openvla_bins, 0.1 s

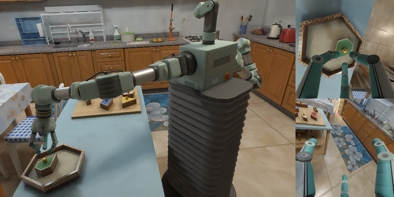R 484 -337 1509, -76 18 62, 56 -30 77, 142, tips 0 -82 147, 71 41 147, -71 41 147. L -447 220 841, -11 97 21, -62 10 -78, 29, tips 0 22 146, 19 -12 146, -20 -11 146. Base. Camera 665, -4 -90 -43

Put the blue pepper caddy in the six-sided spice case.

128 128 128 128 128 128 255 128 128 128 128 128 128 128 128 128 132 118 138 129 152 135 53 128 128 128 128 128 128 128 128 128 128 128 128
